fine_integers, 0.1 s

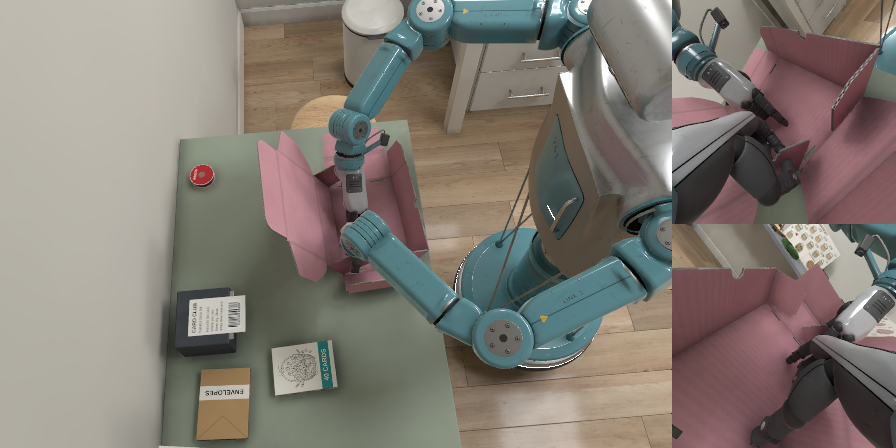R 569 -25 13, 15 1 -99, -6 100 0, 71, tips 14 -12 123, 16 105 124, 6 44 74. L 582 106 47, 19 30 -93, -5 95 30, 0, tips 19 -36 106, 19 -51 108, 7 -45 64. Base. Camera 603 563 1143, 0 -45 -89, -100 8 -4
56868,-2528,1326,-834,29912,118,7072,1441,-1163,12260,1585,10465,12383,638,4352,7424,58172,10602,4742,-334,29110,4489,0,1943,-3570,10637,1935,-5067,10787,676,-4491,6360,0,0,0

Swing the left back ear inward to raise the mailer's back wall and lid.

56939,-2811,-295,-729,29995,65,5564,1649,-552,12395,1477,8857,12736,639,4355,7477,56877,10783,3120,-87,28855,5123,31,1969,-5146,9737,2212,-3723,9787,672,-4484,6354,4,0,-1
